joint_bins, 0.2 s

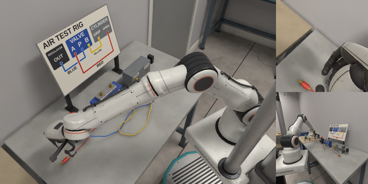R joints -73 43 74 -52 52 57, 356 701 81, -1 -1 -100, 90 44 -2, 15, tips 25 41 155, 25 92 157, 9 62 105, -14 57 94, -30 55 84. Torso joints 530. Base. Camera -209 670 957, 58 -34 -74, -51 -86 0

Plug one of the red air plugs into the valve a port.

128 135 131 125 112 133 28 128 128 128 128 128 128 128 128 128 128 128 128 128 128 128 128 128 128 128
